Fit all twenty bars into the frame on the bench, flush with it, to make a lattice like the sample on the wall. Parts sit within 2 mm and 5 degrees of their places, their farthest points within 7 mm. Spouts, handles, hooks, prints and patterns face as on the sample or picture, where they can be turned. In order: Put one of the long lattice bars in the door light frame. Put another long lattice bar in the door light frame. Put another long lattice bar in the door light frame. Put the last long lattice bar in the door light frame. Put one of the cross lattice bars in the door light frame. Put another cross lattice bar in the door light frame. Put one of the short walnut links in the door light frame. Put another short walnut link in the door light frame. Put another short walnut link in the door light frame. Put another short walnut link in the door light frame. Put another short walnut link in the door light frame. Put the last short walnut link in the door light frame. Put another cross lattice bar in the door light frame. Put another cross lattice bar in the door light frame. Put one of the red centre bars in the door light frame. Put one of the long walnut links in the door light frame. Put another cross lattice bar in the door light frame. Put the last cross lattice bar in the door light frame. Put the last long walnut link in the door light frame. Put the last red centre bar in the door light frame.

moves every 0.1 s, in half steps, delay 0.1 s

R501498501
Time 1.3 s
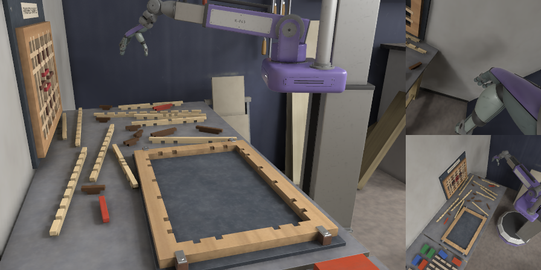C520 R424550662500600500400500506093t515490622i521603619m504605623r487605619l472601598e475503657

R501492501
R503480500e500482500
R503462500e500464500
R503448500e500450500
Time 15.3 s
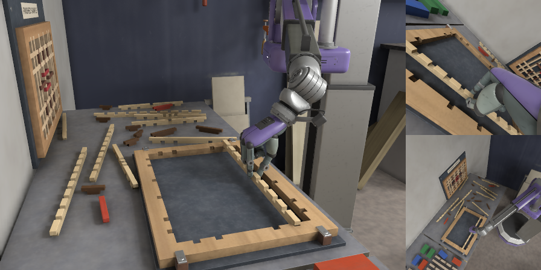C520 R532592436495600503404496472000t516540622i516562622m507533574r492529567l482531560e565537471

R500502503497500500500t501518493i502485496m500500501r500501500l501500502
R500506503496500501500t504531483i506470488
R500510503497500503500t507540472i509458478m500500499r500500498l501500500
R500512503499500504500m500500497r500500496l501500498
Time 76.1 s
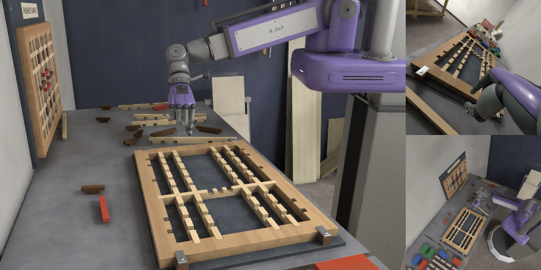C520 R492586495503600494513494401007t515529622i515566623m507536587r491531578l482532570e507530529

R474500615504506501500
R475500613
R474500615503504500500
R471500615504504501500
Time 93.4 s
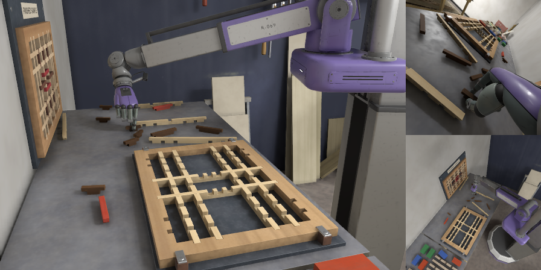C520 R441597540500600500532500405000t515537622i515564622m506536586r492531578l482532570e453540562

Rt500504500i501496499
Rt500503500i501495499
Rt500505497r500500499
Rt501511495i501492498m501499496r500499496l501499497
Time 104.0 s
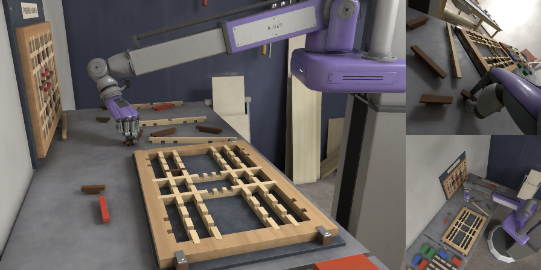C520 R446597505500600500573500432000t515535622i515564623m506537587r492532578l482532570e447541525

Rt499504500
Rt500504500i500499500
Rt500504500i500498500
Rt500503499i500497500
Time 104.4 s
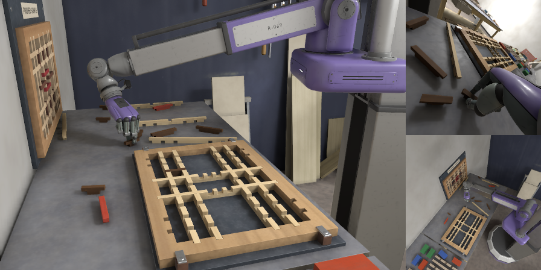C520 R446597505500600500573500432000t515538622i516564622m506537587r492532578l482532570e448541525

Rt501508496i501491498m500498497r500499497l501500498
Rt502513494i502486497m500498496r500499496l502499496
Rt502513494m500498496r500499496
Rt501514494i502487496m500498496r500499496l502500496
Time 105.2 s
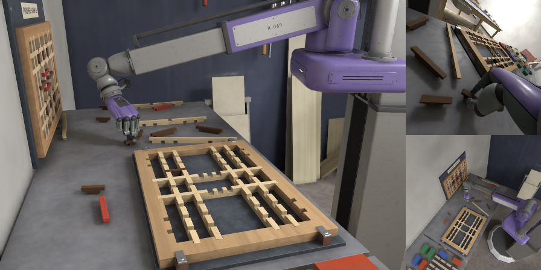C520 R446596506500600500573500432000t515539621i516561622m506534582r492530572l484531563e448540525

R524446462499508501500m500499496r500499496
R540458433500514500500m501499496r500499496l500500498
R553474412500520500500m501499496r500500496
R559488403499522499500m500499496l501501499
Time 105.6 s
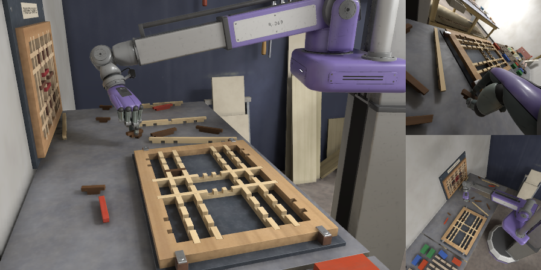C520 R451586496500600500568500427000t515539622i516561622m507533578r492528567l483530558e453532520

R561496401497522500500t502514494m500499496r499500497
R561498401497522500500m500499496
R560498399497522500500m500499496
R561498398499524499500
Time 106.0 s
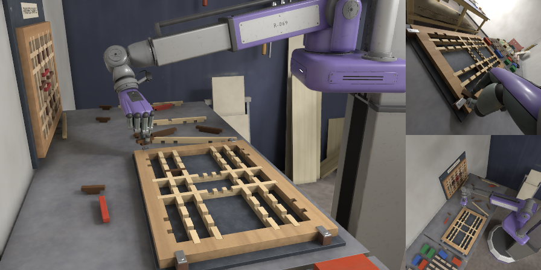C520 R463586476500600500557500418000t515539622i516561622m507532573r492529565l483531557e466531506

R560498399497524500500m500500497
R561498398497524500500
R560498399497522500500
R560500399497522500500
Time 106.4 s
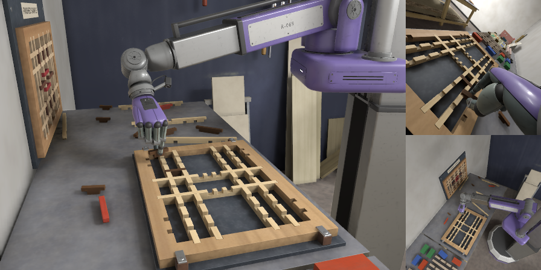C520 R474586456500600500543500410000t515539622i516561622m507532570r492528565l483531557e480530491

R561500398497522500500
R557502405499522501500
R549504419499518501500
R538510436497514500500
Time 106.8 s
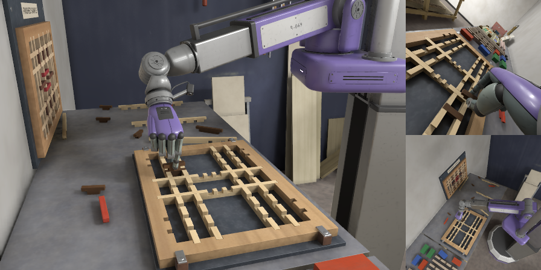C520 R485586436500600500529500404000t515539622i516561622m507532570r492528565l483531557e493530477

R525516457497510500500
R514516477
hold
hold
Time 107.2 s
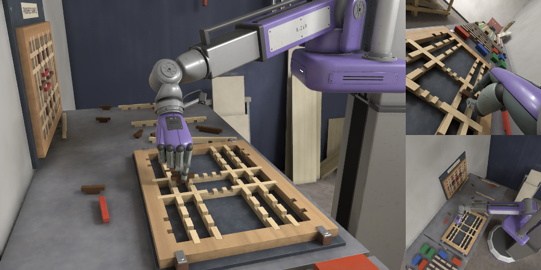C520 R490589428500600499524499403000t515539622i516561622m507532570r492528565l483531557e500533469

R500498503
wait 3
R501502501499508501500
R503506503497514503500
R503508503497512503500
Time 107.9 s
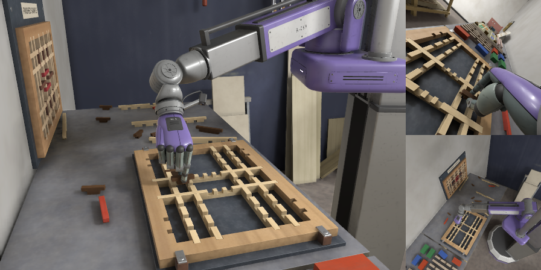C520 R490589428500600498522498402000t515539622i516561622m507532570r492528565l483531557e500534469

R501510504
R500512503
R500514503
R501510501
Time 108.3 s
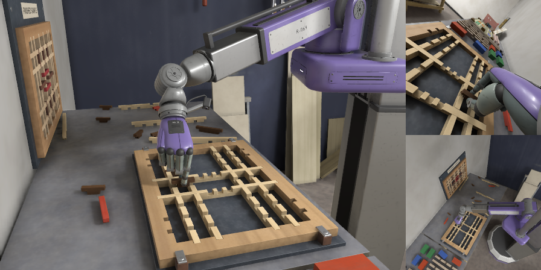C520 R490592428498600497517497401000t515539622i516561622m507532570r492528565l483531557e502535471

hold
Rt504514495
hold
hold
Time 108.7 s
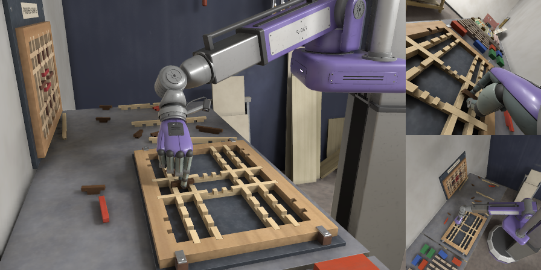C520 R490592428498600497517497401000t514539621i516561622m507532570r492528565l483531557e502536470

R500502503497498500500t505524489i504478493m500500502r500501499l500500502
R500504503496496499500t507534480i507466485
R500506503496500499500t507535478i506464483m500500501l500500501
R501508504499504499500t506536478i504463482r500500498
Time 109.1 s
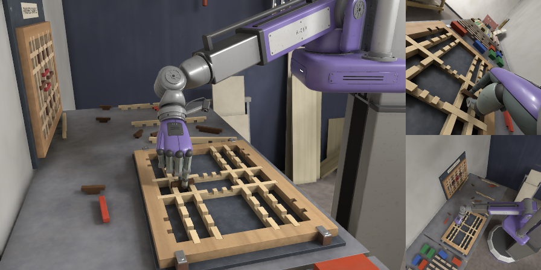C520 R490593428498600496517496402000t515540622i519561622m507532571r492529565l483531557e502537471

R501508501t508536478i507464482m500500499l501500500
R501510499500500500500
R500510500500494500500
R500510503500492500500
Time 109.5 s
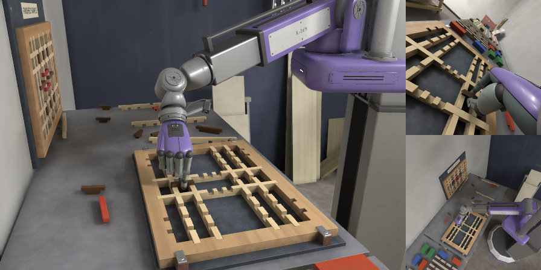C520 R490593428499600495516495401000t514540622i516560622m507532571r492529564l483531557e502538471

R500514503
R500518503500500500500
hold
hold
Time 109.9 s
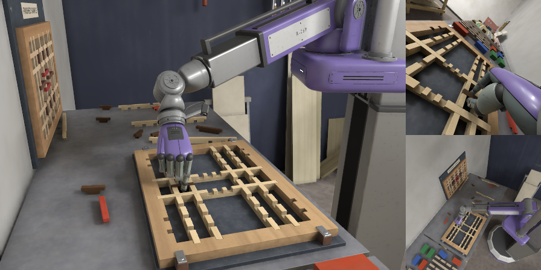C520 R490595428499600495519495402000t515540622i516560622m507532571r492529564l483531557e501539471

hold
R500504503t504520491i503481494r500500499
R500500503t500501500i500501500r500500499l500500499
Rt500499500r499500500l499500500
R501498501i500499500r499500500l500500501
R501498501i500499500r500500501l501500501
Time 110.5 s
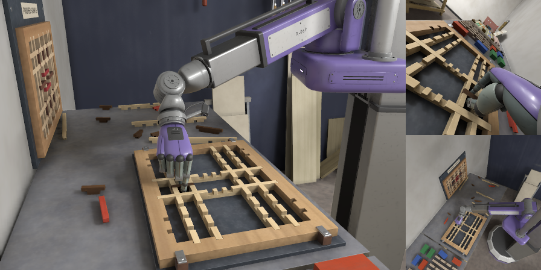C520 R490595428499600495519495402000t514539622i516563622m507532571r492529564l482530556e501539471

R501494501r501500500l501500500
R500476503t500497499i499503500
R494458503t500495499i499504500
R467452502500502500500
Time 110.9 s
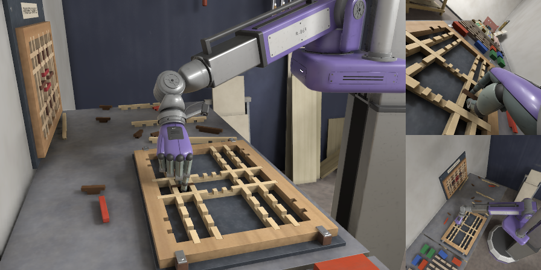C520 R490594428499600495519495402000t514538622i516564622m507532570r493529565l483530557e501538471

R436460502501504499500t501494500m500501507r499501506l500499504
R407474504503506500500t501495501i500502500r499501507l500501509
R394486505503506500500i500500501m499503511r499500504l500501507
R390494504503506500500i500499500r500501503l500501504
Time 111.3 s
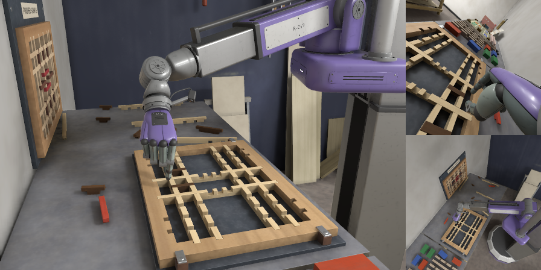C520 R479586429500600496516496401004t515531621i515568622m507533575r492530569l482530561e492532471

R390498504503506500500i500498500r500501503l500502504
R388500505503506500500m500501503l500502504
R391504505504506501500m500501503r499501503
R404510504r499501503l500501502
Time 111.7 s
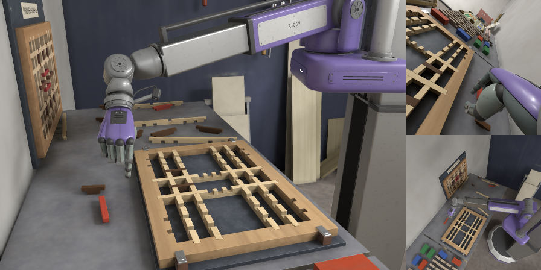C520 R456586429500600498512498401007t515529622i515566623m506535583r492531574l482532566e471532470

R419516502501504501500m500501502
R446522503501504501500m500500502r500500502l500500501
R472524503l500500501
R490516501m500500501
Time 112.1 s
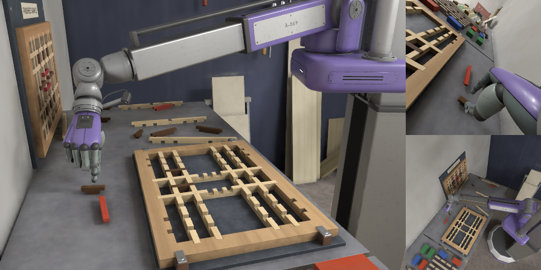C520 R440589430500600500510500400007t515529622i515566623m506536586r491531577l482533568e455534469

Rl501500502
hold
R503496503l500500501
Rl500500501
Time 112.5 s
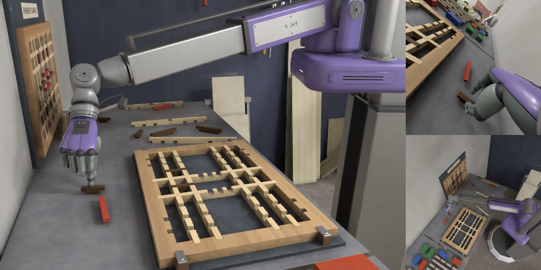C520 R438592430500600500509500400007t515529622i515566623m506536587r491531578l482533570e454536468

hold
R501500501
R501512501
R501524501t500502500
R503524503t500505500i500497500
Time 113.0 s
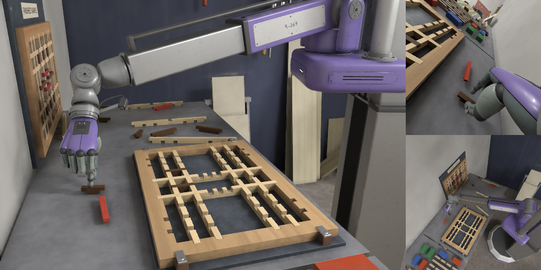C520 R438593430500600500509500400007t515529622i515566623m506536587r491531578l482532570e454537468

R503518503
Rt500505500i500497500
Rt500504500i501496499
Rt500504500i501495499
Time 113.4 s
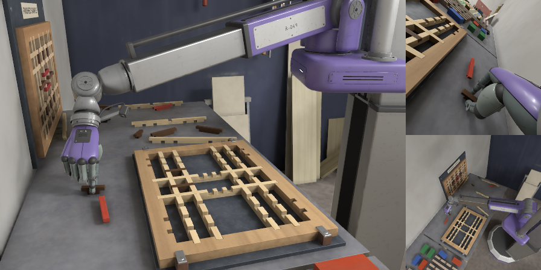C520 R438597430500600500509500400001t515534622i516563622m506536587r491531578l482532570e454541469

Rt500504500i500497500
Rt500502499i499504501
Rt501507497i500498500m500499497r500499497l501499498
Rt501511495i501491498m500498496r500499496l501499496
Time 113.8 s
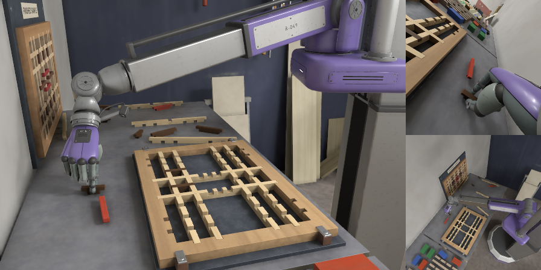C520 R438597430500600500509500400000t515537622i516562622m506536587r491531578l482532570e454541469

Rt501511495i502489497m500498496r500499496l502499496
Rt501513495i502487496m500498496r500499496l502499496
Ri502487497m501498496r500499496l501500496
Rm501498496r500499496l501499496
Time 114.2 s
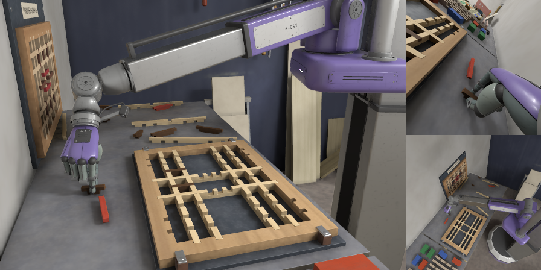C520 R438597430500600500509500400000t515540621i516562622m506534583r491530575l483531565e454541469

Rm500499496r500499496l501499496
Rt501514495m500499496r500499496l501500496
R501486501i502489497m500499496r500499496
R501466501m500499496r500499496
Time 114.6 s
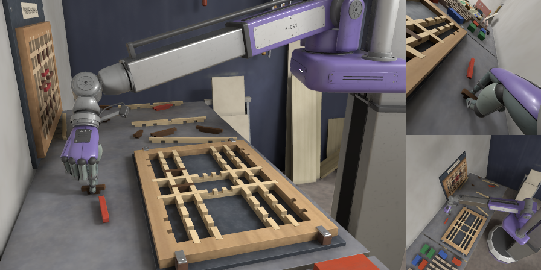C520 R438597430500600500509500400000t515539621i516561622m506533579r492529570l484530560e454541469

R514450497499500499500m500499496r500500496l500500498
R540446488499498499500m500499496r500500496
R568454477497494500500m501499496
R589472467497492500500
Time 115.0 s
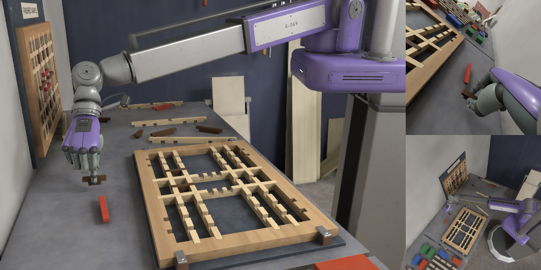C520 R441589429500600500510499400000t515539622i517561622m506532575r492528566l484531557e457534468

R600486464497492500500t502515494m500500497r500501497
R606494461497492500500
R604496465496492499500
R606498464496490499500
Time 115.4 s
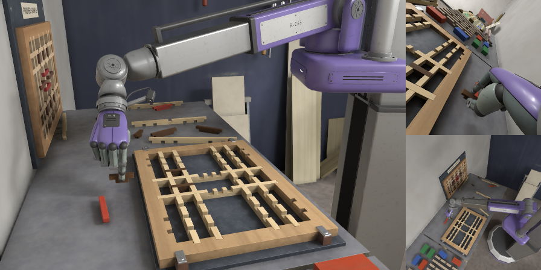C520 R460586422500600498515498401000t515539622i517561622m507532571r492529565l484531556e473531463

R604498462496490499500
R604500462496490499500
R599502465496492499500
R586504470497492500500
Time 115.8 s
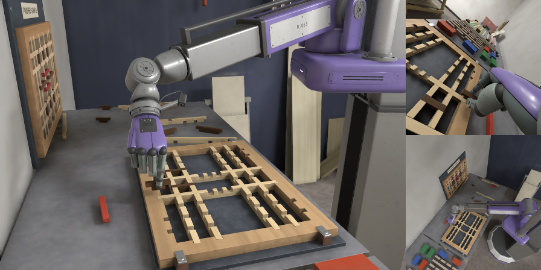C520 R478586415500600496520496402000t515539622i517561622m507532571r492529564l483531556e490532457

R565508477497494500500
R542516486t503514494m500500499
R523516494499498499500
R510508499
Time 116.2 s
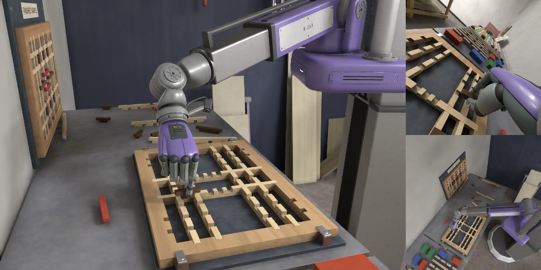C520 R493587409500600494525494403000t515539622i517561622m507532571r492529564l483531556e502534454

hold
hold
hold
R501500501501508501500
R501504501503514503500
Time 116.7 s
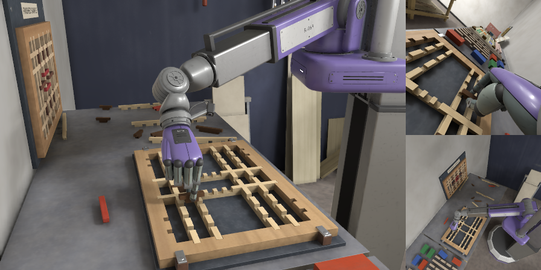C520 R495589408501600494526494404000t516539622i517561622m507532570r492529564l483531556e502535453

R501508501501512504500
R501512501
R500514503
R500512503
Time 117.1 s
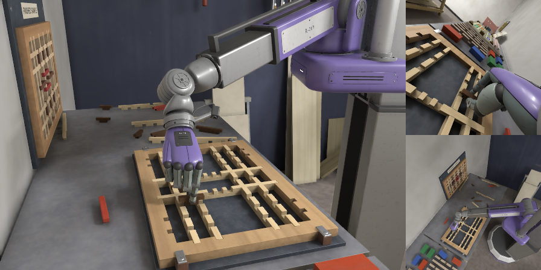C520 R495591408499600495519495402000t516539622i517561622m507532570r492529564l483531556e505536454

R500510503
hold
hold
hold
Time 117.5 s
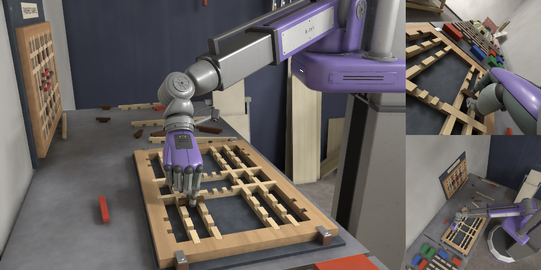C520 R495592408498600495519495402000t516539621i517561622m507532570r492529564l483531556e505537454

Rt504523489i503479493m500500501r500500499l500500502
R500508500503498500500t506534480i506467485
R500510503503502500500t507535479i507466484
R500512503500506500500t507536479i507465483
R500512503500504500500t507536478i507465483m500500499l501500500
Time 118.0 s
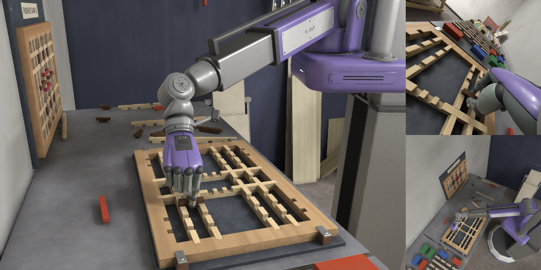C520 R495593408498600496518496402000t515540621i516561622m507532571r492529565l483531557e505537453

R501510499
R500510500500494500500
R500514503500490500500
R500518503
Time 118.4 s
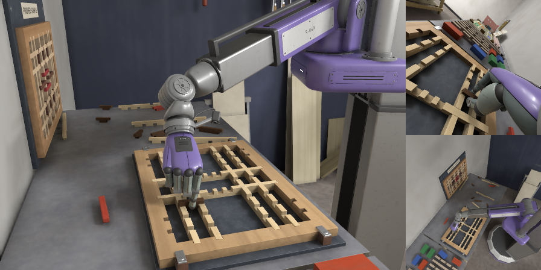C520 R495594408498600495519495402000t515541621i516561622m507532570r492529564l483531556e505538453

R500522503500500500500
hold
hold
hold
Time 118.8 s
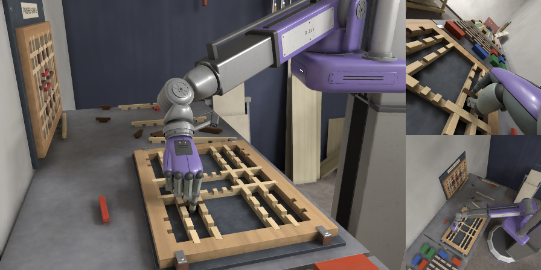C520 R495596408499600495520495402000t515541621i516561622m507532570r492529564l483531556e504540453

R501504501t503519492i503481494
R501500501t500501500i500501500r500500499
Rt500499500r500501500
R499498501t500501500r499500500
Rt500501499r499500500
R500494503t501501499i500499500r500500499
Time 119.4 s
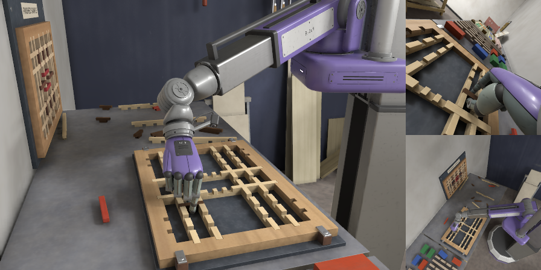C520 R495596408499600495520496402000t515538622i516563622m507532570r492529565l483531556e504540453

R501476501t500497499i499503501r500500499
R501454501
R501446501t500497499
R500456503t500495500m500500503r500500504l499501504
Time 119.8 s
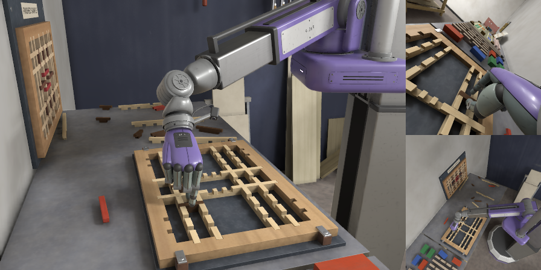C520 R495591408498600495520495402000t515537621i515565623m507532570r492529565l483531556e505536454

R500472503t500496501i500499500m500502511r499501507l499500505
Ri500498500m500502508r499501505l500501509
Rm500501505r499502508l500501507
Rm499503508r500501503
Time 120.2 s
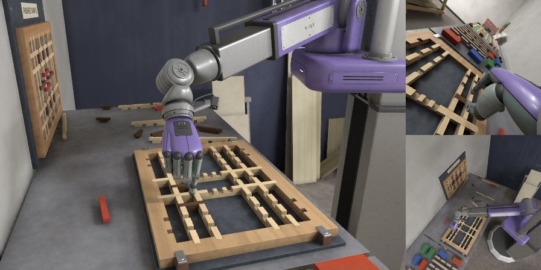C520 R495585408498600495520496402002t515532622i515565623m507534579r492530571l482531563e505531454

Rr500501503
Rr500501503l500501502 B501497500
Rl500501502 B503490500
Rm500500501r500500502l500500504 B507479500
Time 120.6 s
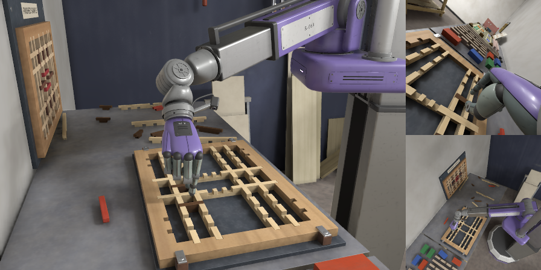C520 R495586409499600495520496402003t515532622i515564622m506536586r491531577l482532567e505531454

R500496503500500500500 B511468500
Rl500500502 B514458500
B517450500
B519443500
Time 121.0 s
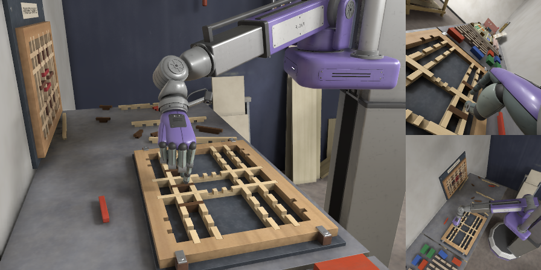C520 R491585423498600496520496402003t515532622i515564622m506536587r491531578l482532570e501531466

B521439499
Rl500500501 B522434499
B522434500
B522435500
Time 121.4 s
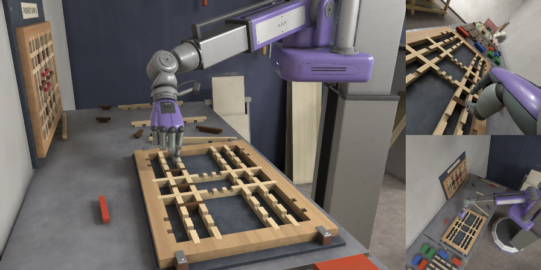C520 R484585446498600495520496402003t515532622i515564622m506536587r491531578l482532570e494531492

B521439500
B518445499
B516452500
R501498501 B513461500
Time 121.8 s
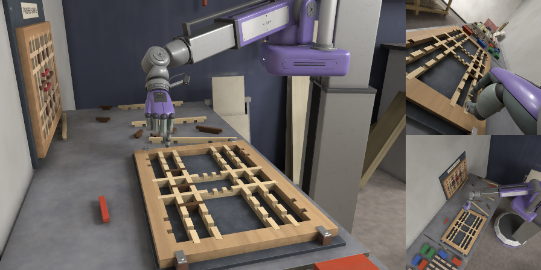C520 R476586475499600495520496402003t515532622i515564622m506536587r491531578l482532570e487531517

B510470500
B506482499
B503492500
hold
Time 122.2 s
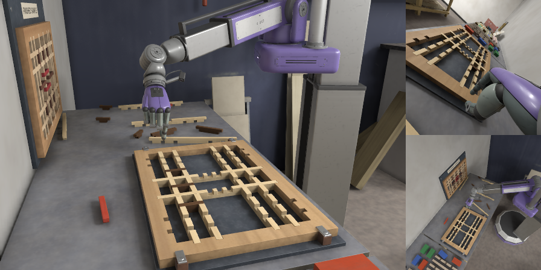C520 R473585486499600495520496402003t515532622i515564622m506536587r491531578l482532570e483531531

hold
hold
hold
R487498518500502500500t500498500i500502500
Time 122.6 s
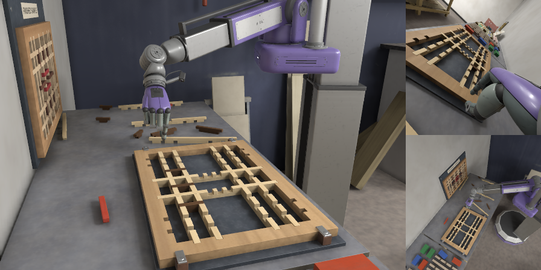C520 R473586486499600495520496402003t515532622i515564622m506536587r491531578l482532570e483531531

R472498537
R455498557500504500500t500498500
R444498568500506500500
R438498577501506499500
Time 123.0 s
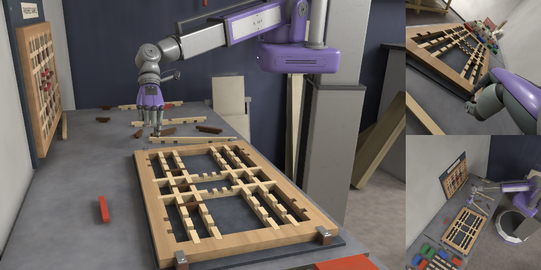C520 R467585493499600495518496402006t515530622i516566622m506536587r491531578l482532570e480531536

R433498583503506500500
R430498585503508500500
R430498585503508500500
R430498585503508500500
